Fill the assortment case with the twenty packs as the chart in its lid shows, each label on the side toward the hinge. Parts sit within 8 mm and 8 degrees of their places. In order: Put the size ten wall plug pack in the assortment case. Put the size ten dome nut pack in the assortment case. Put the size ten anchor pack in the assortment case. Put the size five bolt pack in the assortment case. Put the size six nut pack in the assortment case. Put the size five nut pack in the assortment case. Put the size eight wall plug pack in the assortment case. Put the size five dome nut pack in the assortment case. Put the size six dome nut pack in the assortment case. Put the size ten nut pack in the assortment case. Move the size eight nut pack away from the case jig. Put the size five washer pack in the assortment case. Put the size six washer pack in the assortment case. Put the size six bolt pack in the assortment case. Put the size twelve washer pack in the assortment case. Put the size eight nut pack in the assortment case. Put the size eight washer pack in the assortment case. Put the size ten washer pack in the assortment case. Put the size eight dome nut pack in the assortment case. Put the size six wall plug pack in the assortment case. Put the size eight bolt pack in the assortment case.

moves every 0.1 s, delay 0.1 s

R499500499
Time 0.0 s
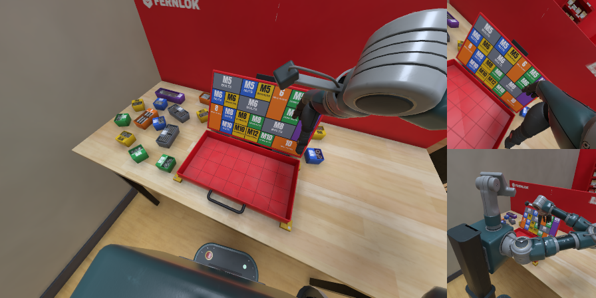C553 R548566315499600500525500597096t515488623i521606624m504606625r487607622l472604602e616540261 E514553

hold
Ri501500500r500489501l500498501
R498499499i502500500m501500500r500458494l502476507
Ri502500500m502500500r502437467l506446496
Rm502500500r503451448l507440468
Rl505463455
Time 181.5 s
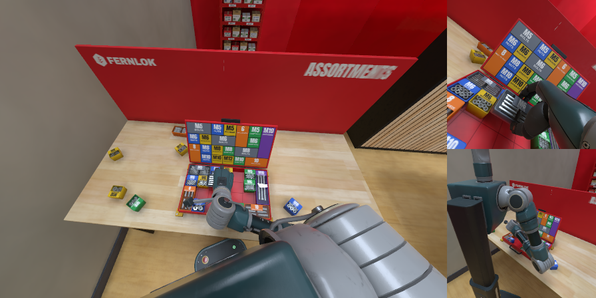C555 R498653315502595531506469595048t515514624i524577625m506577625r490543556l478542551e573630252 E480555

R499500499
hold
R500501499
R500507498499499499500
R501514498
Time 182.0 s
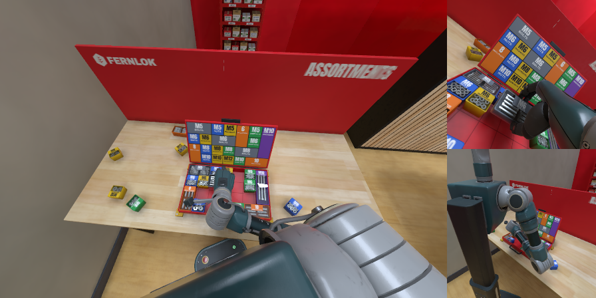C555 R499654315504595531507469595048t515514624i524577625m506577625r490543556l478542551e573630251 E480555

R500520499499499499500e505498501
R499522501e504499502
R497519502
R495514502
R495508501
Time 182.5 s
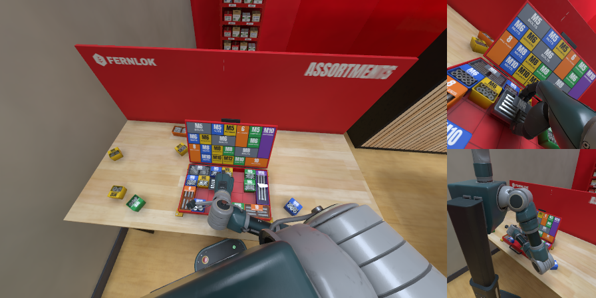C555 R498664315505595529506470595048t515514624i524577625m506577625r490543556l478542551e574629251 E480555

R497504501
R499502500
hold
hold
Rt501520497i499490499m500491498
R499499500t500507500i500497500m500497500
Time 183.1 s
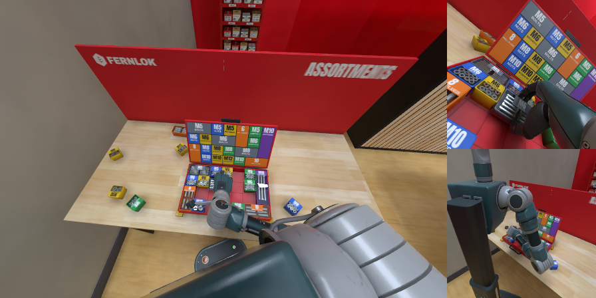C555 R498666316505595529506470595048t515514624i524577625m506577625r490543556l478542551e573630251 E480555

R500499501t500499500i500501500m500501500
R500499503t500499500i500501500
R500498505t500499500i500502500m500502500
R500498506t500498500i500502500m500502500
R500498507t500495500i500505500m500507500r500499501l500499501
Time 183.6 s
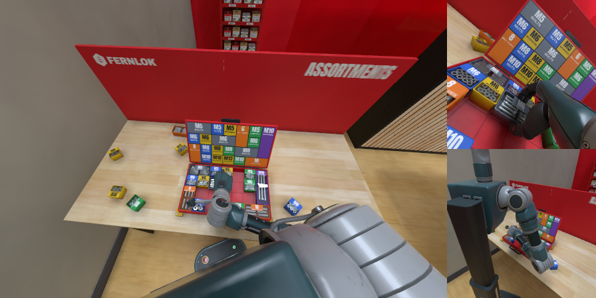C555 R498666318505596529506471595053t515511625i524579626m506578626r490543556l478542551e573630252 E480555

R500498508t500491500i500510500m500516500r500497503
R501499508t500489500i500511500m500523500r500498506l500499504
R501499508t500494499m500528500
R501499508501500500500t500499499m501531500r500500503l501499506
R501497508t500501500i499501500m501534500r500500502
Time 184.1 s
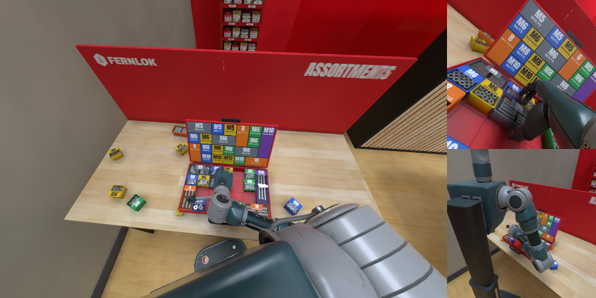C555 R498666320504596529506471596068t515500624i524591626m506575623r490540561l478540554e573630254 E480555

R500492505m501526500r500500502l501499504
R498486497m500495501r500500502
R498479495t500502500m500487502r500500502e501499504
R499476496t500502500m500488501r500500502
R500485499t500501500
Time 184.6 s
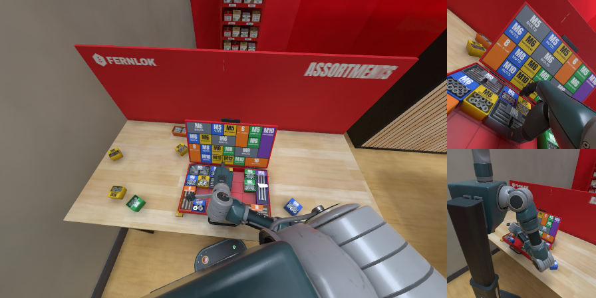C555 R498660321504595529506470595080t515501624i523592626m506598625r490540565l479539559e573630254 E480555

R499496500
Rm500499500
R499501499
hold
hold
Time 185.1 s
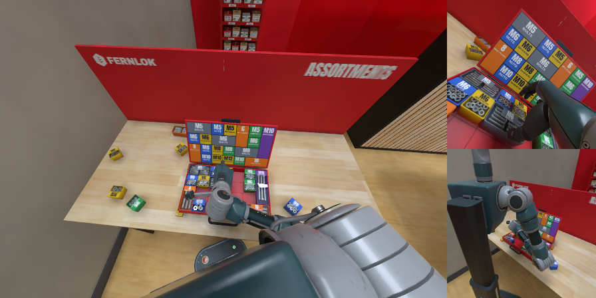C555 R498656321504595529506470595076t515502624i523592626m506593625r490540566l479539560e572630255 E480555

hold
B501504498
B503512493
B505521488
B507530483
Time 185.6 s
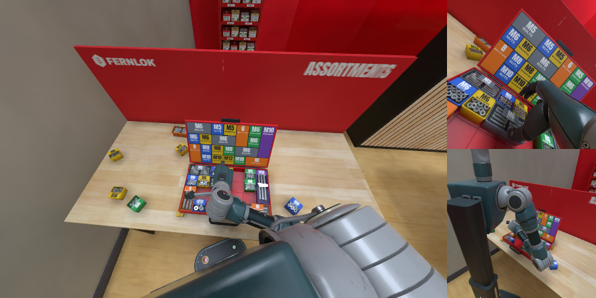C555 R497657321504596529506470595076t515502624i523592626m506593625r490540566l479539560e572630256 E480555

B509539479
B511546475
B513552472
B514557468
B515561466
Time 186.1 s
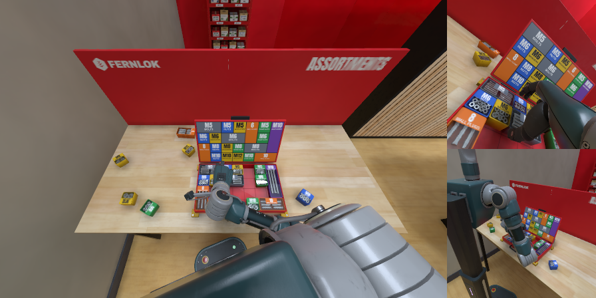C555 R497656321504595529506470595076t515502624i523592626m506593625r490540566l479539560e574630257 E480555

B516565464
B518567463
B518569461
B518569461
B517568462
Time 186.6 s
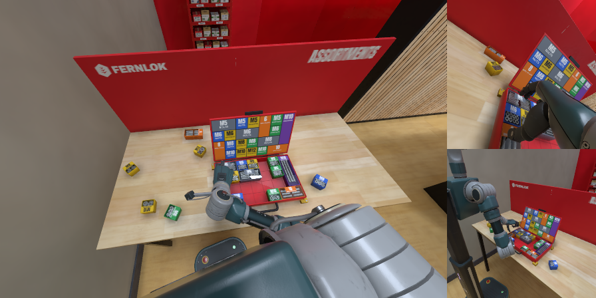C555 R498656321504595529506470595076t515502624i523592626m506593625r490540566l479539560e575630257 E480555

B517565464
B516562465
B514557468
B513552471
B511546474
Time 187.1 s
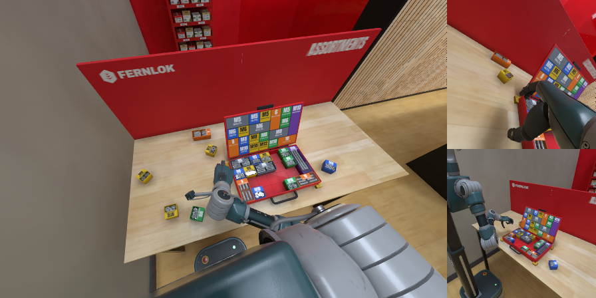C555 R498656321505595529506470595076t515502624i523592626m506593625r490540566l479539560e576630257 E480555

B510539478
B507531483
B505523487
B503515492
hold
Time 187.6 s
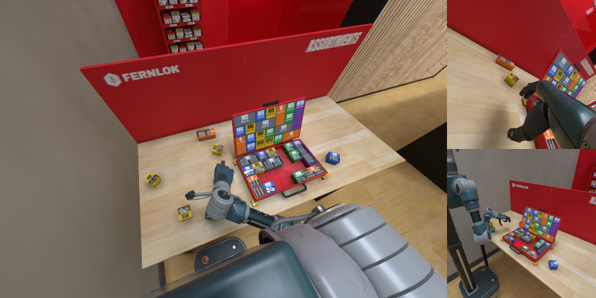C555 R498656321505595529506470595076t515502624i523592626m506593625r490540566l479539560e574630256 E480555

hold
hold
hold
hold
hold
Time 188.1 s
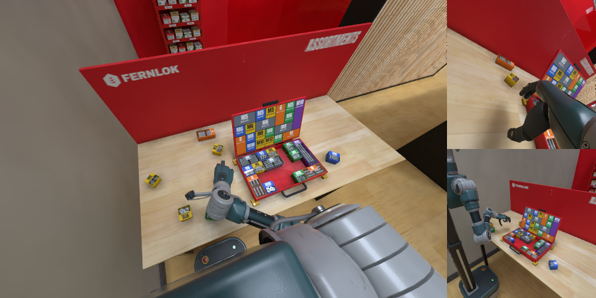C555 R498656321504595529506470595076t515502624i523592626m506593625r490540566l479539560e572630255 E480555

R497500514500499500500
R497501530499496498500
R496502537497486494500
R494502537495475490500
R494501536495470487500e519477549
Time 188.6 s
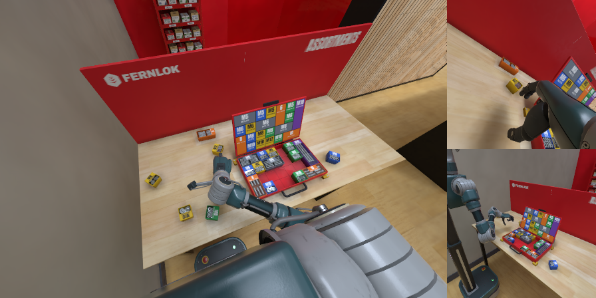C555 R497657333506596527491474596076t515502624i523592626m506593625r490540566l479539560e572629263 E480555

R495500534497469486500e518473549
R494500533498468486500
R494501532500468486500
R495501531502468486500
R495502530503468487500
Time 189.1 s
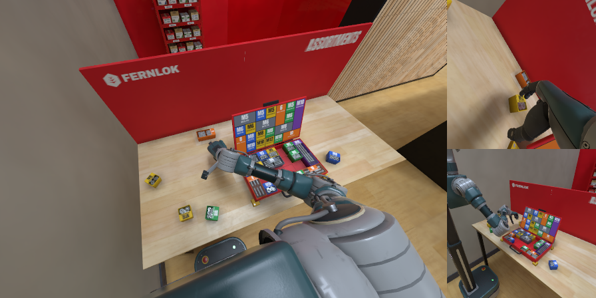C555 R494658352516594529435488575076t515502624i523592626m506593625r490540566l479539560e579616287 E480555

R496503530505468488500
R496505529506469488500
R497507522506474491500
R498507514505481494500
R500505505503490497500
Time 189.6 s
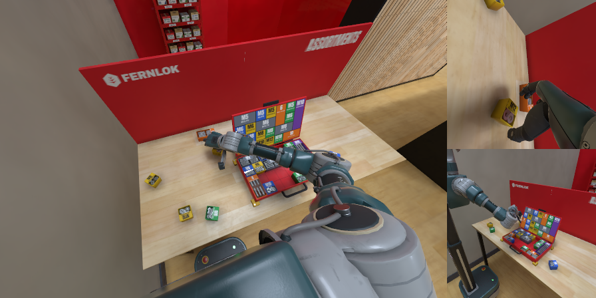C555 R493660367516587546405500532076t515502624i523592626m506593625r490540566l479539560e580603301 E480555

R500501501
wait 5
R499499498
hold
hold
R499499499
hold
R500505499t500506500i500496500m500494500
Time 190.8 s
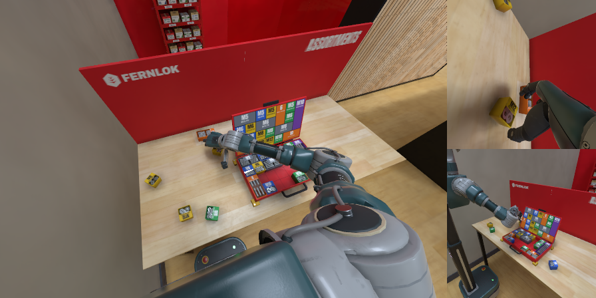C555 R493661369515586548404501527076t515502624i523592626m506593625r490540566l479539560e580601303 E480555

R502514499500501500500t500512500i500490500m500489500
R503520499t500512500i500490500m500488500
R501518499501501500500t500511500i500490500m500488500
R499512499t500510500i500489500m500488500
R499507499t500497500i500488500m500501500
